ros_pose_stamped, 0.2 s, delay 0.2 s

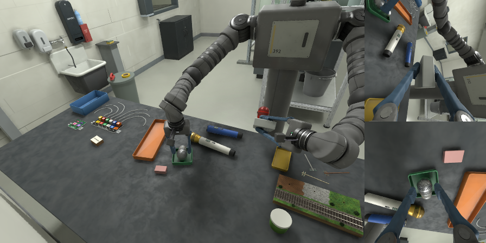R 623 -361 56, -11 -4 -99, 36 -93 0, 52. L 518 -52 186, -62 -73 -29, -56 16 81, 30. Camera 1146 -48 661, -70 -39 -60, -41 91 -11
right_pose: {position: {x: 0.6230, y: -0.3611, z: 0.0559}, orientation: {x: 0.982, y: 0.181, z: -0.057, w: 0.011}}
right_gripper: {position: 0.0523}
left_pose: {position: {x: 0.5177, y: -0.0523, z: 0.1860}, orientation: {x: 0.646, y: -0.475, z: -0.041, w: 0.596}}
left_gripper: {position: 0.0298}

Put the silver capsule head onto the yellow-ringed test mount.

right_pose: {position: {x: 0.6205, y: -0.3623, z: 0.0299}, orientation: {x: 0.982, y: 0.181, z: -0.056, w: 0.011}}
left_pose: {position: {x: 0.5176, y: -0.0521, z: 0.1869}, orientation: {x: 0.646, y: -0.472, z: -0.044, w: 0.598}}
left_gripper: {position: 0.0193}
